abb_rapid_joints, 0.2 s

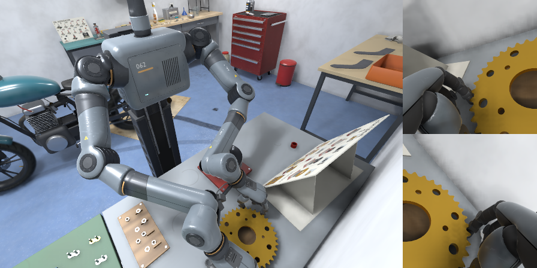R joints 41 31 -45 71 39 -49 20, 707 -150 24, 1 2 -100, 94 33 1, 29, tips 14 16 123, 26 78 125, 6 44 75, -13 40 67. L joints 52 19 -73 77 20 -90 112, 614 17 25, 4 -1 -100, -77 -63 -2, 28, tips 14 -16 123, 26 -77 125, 6 -44 75, -13 -40 67. Torso joints 734. Base. Camera 780 -296 668, -61 44 -66, 62 78 -6
T_ROB_R: MoveAbsJ [41.0,31.1,-44.6,71.1,38.9,-48.7,20.4], vmax, fine, tool0;
T_ROB_R: g_MoveTo 28.5;
T_ROB_R: Set_thumb [14.5,15.8,123.4];
T_ROB_R: Set_index [26.4,78.0,124.9];
T_ROB_R: Set_middle [5.6,43.7,75.4];
T_ROB_R: Set_ring [-13.1,40.2,67.1];
T_ROB_L: MoveAbsJ [52.5,18.8,-73.4,77.4,19.6,-90.0,111.8], vmax, fine, tool0;
T_ROB_L: g_MoveTo 28.2;
T_ROB_L: Set_thumb [13.7,-15.8,123.1];
T_ROB_L: Set_index [26.3,-77.2,125.3];
T_ROB_L: Set_middle [5.6,-43.9,75.0];
T_ROB_L: Set_ring [-13.1,-40.2,66.9];
Set_torso [734.2];
Set_base [0.0,0.0,0.0];

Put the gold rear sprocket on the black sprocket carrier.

T_ROB_R: MoveAbsJ [40.3,30.8,-45.2,72.6,36.3,-48.6,22.3], vmax, fine, tool0;
T_ROB_R: g_MoveTo 28.0;
T_ROB_R: Set_thumb [19.4,15.7,123.4];
T_ROB_R: Set_index [26.1,76.3,124.8];
T_ROB_R: Set_middle [5.6,43.4,75.3];
T_ROB_R: Set_ring [-13.2,40.5,66.8];
T_ROB_L: MoveAbsJ [53.8,16.7,-73.5,74.6,20.9,-91.1,111.5], vmax, fine, tool0;
T_ROB_L: g_MoveTo 27.8;
T_ROB_L: Set_thumb [20.7,-15.8,124.0];
T_ROB_L: Set_index [26.3,-76.1,124.3];
T_ROB_L: Set_middle [5.6,-43.9,75.4];
T_ROB_L: Set_ring [-13.1,-40.2,67.1];
